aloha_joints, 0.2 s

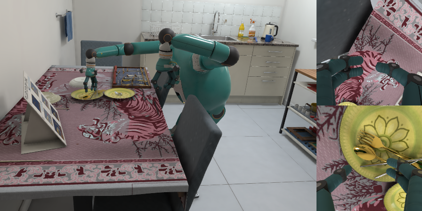R joints 98 44 -63 54 -94 81 -25, 677 -173 68, 8 16 -98, -57 -80 -18, 70, tips 0 -44 144, 12 43 145, -12 43 145. L joints 109 113 -69 99 -71 103 34, 401 498 289, 0 0 -100, 94 34 0, 21, tips 0 20 130, 12 -18 130, -12 -18 130. Torso joints 398. Base. Camera 805 1587 690, -31 -87 -38, -95 31 6
[1.896, 1.979, -1.199, 1.725, -1.237, 1.794, 0.597, 0.17, 0.000, 0.020, 0.130, 0.012, -0.018, 0.130, -0.012, -0.018, 0.130, 1.713, 0.767, -1.095, 0.944, -1.640, 1.414, -0.431, 0.55, 0.000, -0.044, 0.144, 0.012, 0.043, 0.145, -0.012, 0.043, 0.145, 0.398, 0.000, 0.000, 0.000]

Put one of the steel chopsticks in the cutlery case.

[1.895, 1.978, -1.200, 1.724, -1.238, 1.793, 0.596, 0.17, 0.000, 0.021, 0.130, 0.012, -0.018, 0.130, -0.012, -0.018, 0.130, 1.718, 0.783, -1.091, 0.964, -1.634, 1.427, -0.425, 0.55, 0.000, -0.043, 0.144, 0.012, 0.043, 0.146, -0.012, 0.042, 0.145, 0.398, 0.000, 0.000, 0.000]
